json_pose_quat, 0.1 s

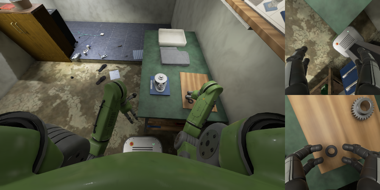R 435 -395 46, 27 -14 -95, -46 -89 0, 46, tips 18 -31 131, 18 31 131, -18 31 131, -18 -31 131. L 306 98 116, -1 -7 -100, -78 -62 5, 126, tips 18 74 147, 18 -74 147, -18 -74 147, -18 74 147. Base. Camera 97 0 707, 49 0 -87, 1 -100 0
{"right": {"position": [0.435, -0.395, 0.046], "rotation": [0.035, 0.960, -0.235, 0.149], "gripper": 0.046, "thumb": [0.018, -0.031, 0.131], "index": [0.018, 0.031, 0.131], "middle": [-0.018, 0.031, 0.131], "ring": [-0.018, -0.031, 0.131]}, "left": {"position": [0.306, 0.098, 0.116], "rotation": [0.031, 0.901, -0.432, 0.011], "gripper": 0.126, "thumb": [0.018, 0.074, 0.147], "index": [0.018, -0.074, 0.147], "middle": [-0.018, -0.074, 0.147], "ring": [-0.018, 0.074, 0.147]}, "base": [0.000, 0.000, 0.000]}

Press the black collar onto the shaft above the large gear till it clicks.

{}
